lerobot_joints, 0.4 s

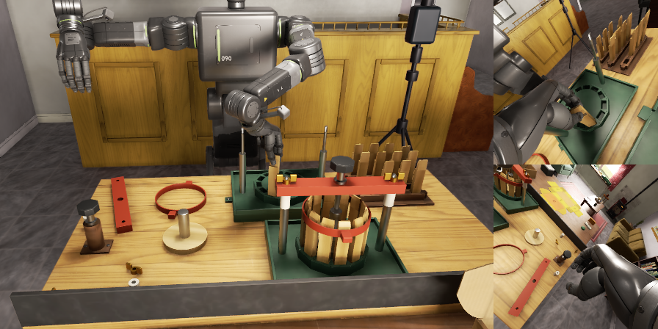R joints 70 87 -46 106 92 -76 5, 412 -436 376, 0 0 -100, 97 25 0, 30, tips 15 24 124, 21 69 125, 4 69 125, -12 70 122, -28 72 109. L joints 87 -2 -107 47 103 -114 -157, 483 81 167, 9 17 -98, 87 -49 -1, 4, tips 15 -37 124, 24 -56 126, 7 -56 126, -10 -43 56, -22 -42 51. Torso joints 377. Base. Camera 1473 -76 674, -88 7 -46, 7 100 0
{"right_j1.pos": 70.3, "right_j2.pos": 86.8, "right_j3.pos": -46.3, "right_j4.pos": 105.9, "right_j5.pos": 92.4, "right_j6.pos": -76.4, "right_j7.pos": 5.1, "right_grip.pos": 31, "right_thumb_x.pos": 15.0, "right_thumb_y.pos": 24.5, "right_thumb_z.pos": 124.1, "right_index_x.pos": 21.0, "right_index_y.pos": 69.3, "right_index_z.pos": 125.4, "right_middle_x.pos": 4.1, "right_middle_y.pos": 69.0, "right_middle_z.pos": 125.4, "right_ring_x.pos": -12.4, "right_ring_y.pos": 70.1, "right_ring_z.pos": 121.7, "right_little_x.pos": -27.6, "right_little_y.pos": 72.0, "right_little_z.pos": 109.0, "left_j1.pos": 87.3, "left_j2.pos": -2.3, "left_j3.pos": -107.4, "left_j4.pos": 46.6, "left_j5.pos": 102.9, "left_j6.pos": -114.1, "left_j7.pos": -157.5, "left_grip.pos": 4, "left_thumb_x.pos": 15.1, "left_thumb_y.pos": -37.4, "left_thumb_z.pos": 124.2, "left_index_x.pos": 23.6, "left_index_y.pos": -55.9, "left_index_z.pos": 125.5, "left_middle_x.pos": 6.9, "left_middle_y.pos": -56.2, "left_middle_z.pos": 125.5, "left_ring_x.pos": -10.1, "left_ring_y.pos": -43.4, "left_ring_z.pos": 55.7, "left_little_x.pos": -21.8, "left_little_y.pos": -41.7, "left_little_z.pos": 51.1, "t1.pos": 376.8, "forward.pos": 0.0, "left.pos": 0.0, "turn_left.pos": 0.0}

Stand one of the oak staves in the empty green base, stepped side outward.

{"right_j1.pos": 70.3, "right_j2.pos": 86.8, "right_j3.pos": -46.3, "right_j4.pos": 105.9, "right_j5.pos": 92.4, "right_j6.pos": -76.5, "right_j7.pos": 5.1, "right_grip.pos": 31, "right_thumb_x.pos": 15.1, "right_thumb_y.pos": 24.5, "right_thumb_z.pos": 124.1, "right_index_x.pos": 20.9, "right_index_y.pos": 68.5, "right_index_z.pos": 125.7, "right_middle_x.pos": 4.1, "right_middle_y.pos": 69.0, "right_middle_z.pos": 125.4, "right_ring_x.pos": -12.5, "right_ring_y.pos": 70.0, "right_ring_z.pos": 121.8, "right_little_x.pos": -27.5, "right_little_y.pos": 72.2, "right_little_z.pos": 109.0, "left_j1.pos": 86.8, "left_j2.pos": -2.0, "left_j3.pos": -106.7, "left_j4.pos": 46.9, "left_j5.pos": 102.2, "left_j6.pos": -114.2, "left_j7.pos": -157.2, "left_grip.pos": 0, "left_thumb_x.pos": 16.5, "left_thumb_y.pos": -51.8, "left_thumb_z.pos": 119.2, "left_index_x.pos": 22.0, "left_index_y.pos": -48.6, "left_index_z.pos": 122.7, "left_middle_x.pos": 5.9, "left_middle_y.pos": -48.2, "left_middle_z.pos": 121.5, "left_ring_x.pos": -10.4, "left_ring_y.pos": -42.8, "left_ring_z.pos": 55.8, "left_little_x.pos": -21.1, "left_little_y.pos": -40.8, "left_little_z.pos": 52.0, "t1.pos": 376.4, "forward.pos": 0.0, "left.pos": 0.0, "turn_left.pos": 0.0}
